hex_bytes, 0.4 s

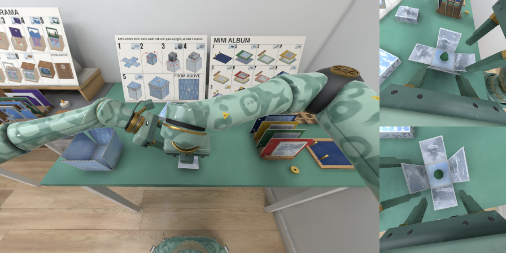R -4 364 203, 2 97 26, 100 0 -4, 78. L -67 379 269, 77 64 -1, -1 0 -100, 66. Base. Head 0 49. Camera 1262, 0 75 66, 100 0 0

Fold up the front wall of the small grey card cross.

7AF8027F97F77FD8005508008008008008008007F5800800800800800
